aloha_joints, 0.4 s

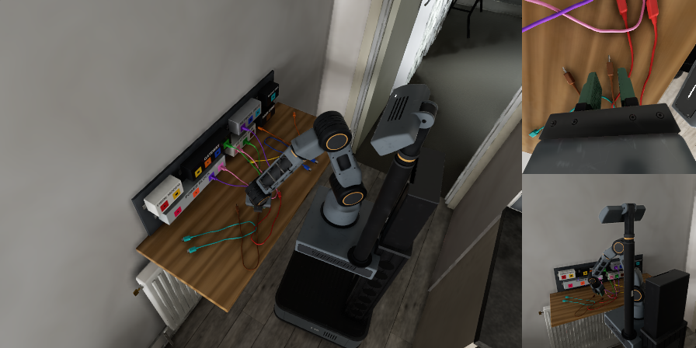R joints -34 14 130 -33 48 131, 367 117 969, 15 -40 -91, -95 -32 -1, 29. Torso joints 528. Base. Camera 35 859 2099, 26 -59 -76, -92 -40 0
[-0.601, 0.237, 2.264, -0.580, 0.842, 2.284, 0.31, 0.528, 0.000, 0.000, 0.000]

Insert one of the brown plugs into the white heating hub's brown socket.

[-0.591, 0.247, 2.264, -0.568, 0.826, 2.273, 0.24, 0.528, 0.000, 0.000, 0.000]
